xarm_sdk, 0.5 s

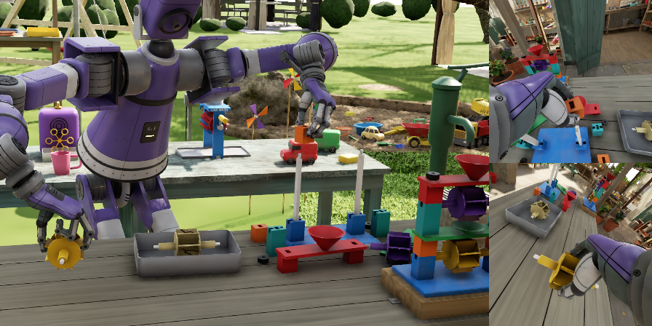R 511 -454 127, -6 3 -100, 49 87 0, 57, tips 15 7 124, 24 82 125, 7 75 124, -10 43 56. L 517 175 305, 1 -41 -91, -100 -3 0, 25, tips 16 -27 124, 24 -66 125, 6 -67 125, -10 -43 55. Base. Camera 1794 -965 665, -78 58 -25, 59 81 4
right.set_servo_cartesian([511.5, -454.2, 126.5, 179.8, -3.7, 150.8])
right.set_gripper_position(503)
right.move_thumb(15.2, 6.7, 124.2)
right.move_index(23.6, 82.3, 124.8)
right.move_middle(6.6, 74.9, 124.2)
right.move_ring(-10.1, 42.9, 55.8)
left.set_servo_cartesian([516.8, 175.2, 305.4, -179.9, -24.1, -88.4])
left.set_gripper_position(219)
left.move_thumb(15.6, -26.8, 124.1)
left.move_index(23.7, -66.4, 125.2)
left.move_middle(6.0, -66.7, 124.8)
left.move_ring(-10.0, -42.8, 55.3)
base.move(0.0, 0.0, 0.0)

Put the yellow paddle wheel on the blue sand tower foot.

right.set_servo_cartesian([511.7, -454.0, 126.7, 179.8, -3.7, 150.9])
right.set_gripper_position(373)
right.move_thumb(16.3, 27.7, 122.7)
right.move_index(22.7, 71.0, 124.1)
right.move_middle(6.3, 65.5, 122.4)
right.move_ring(-10.1, 42.5, 56.0)
left.set_servo_cartesian([516.8, 175.3, 305.5, -179.9, -24.1, -88.4])
left.set_gripper_position(86)
left.move_thumb(17.6, -47.0, 118.0)
left.move_index(22.7, -56.5, 122.8)
left.move_middle(6.0, -58.0, 121.8)
left.move_ring(-10.0, -42.8, 55.2)
base.move(-0.4, 6.8, -0.3)
